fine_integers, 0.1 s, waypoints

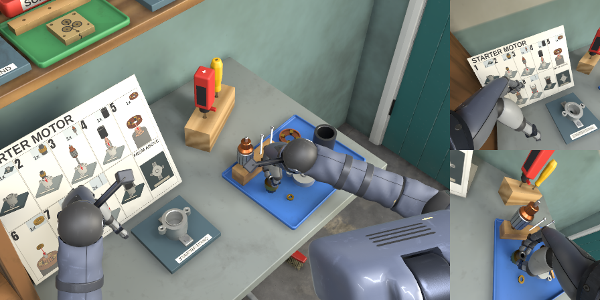R 614 -235 51, 0 0 -100, 96 -27 0, 17, tips 15 30 125, 24 62 126, 6 62 125, -10 40 66, -21 39 60. L 595 182 208, 9 -38 -92, -97 -24 0, 96, tips 15 12 123, 21 -106 124, 4 -106 125, -13 -107 122, -28 -104 102. Base. Camera -82 304 1145, 57 -33 -75, -49 -87 1
61426,-23464,5148,25060,18944,-47,1709,1494,3020,12471,2381,6229,12561,589,6231,12524,-983,4013,6606,-2147,3901,5963,59535,18198,20756,22492,-17632,4599,9600,1507,1200,12308,2108,-10566,12423,400,-10620,12530,-1252,-10688,12155,-2814,-10439,10221,0,0,0

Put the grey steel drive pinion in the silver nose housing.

61434,-23469,5144,25126,18868,58,161,1496,3169,12407,2381,6082,12511,589,6029,12512,-991,3949,6612,-2126,3900,5974,59560,18228,20749,22492,-17632,4600,9600,1508,1197,12309,2108,-10566,12423,400,-10620,12530,-1252,-10688,12155,-2814,-10438,10221,-58,0,-5
